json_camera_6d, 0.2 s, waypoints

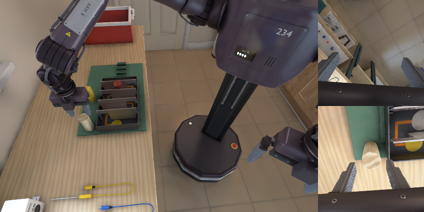R -304 26 664, -1 59 80, 100 -7 6, 52. L 269 145 383, 0 59 80, 84 43 -31, 110. Base. Camera 1500, 1 -59 -80
{"right": {"position": [-0.304, 0.026, 0.664], "rotation": [-0.094, -0.801, 0.591, 0.996, -0.071, 0.061], "gripper": 0.052}, "left": {"position": [0.269, 0.145, 0.383], "rotation": [0.535, -0.678, 0.504, 0.845, 0.433, -0.315], "gripper": 0.110}, "base": [0.000, 0.000, 0.000]}

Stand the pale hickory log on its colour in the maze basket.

{"right": {"position": [-0.304, 0.029, 0.668], "rotation": [-0.094, -0.801, 0.591, 0.996, -0.071, 0.062], "gripper": 0.052}, "left": {"position": [0.269, 0.146, 0.383], "rotation": [0.535, -0.679, 0.503, 0.845, 0.434, -0.314], "gripper": 0.110}, "base": [0.000, 0.000, 0.000]}
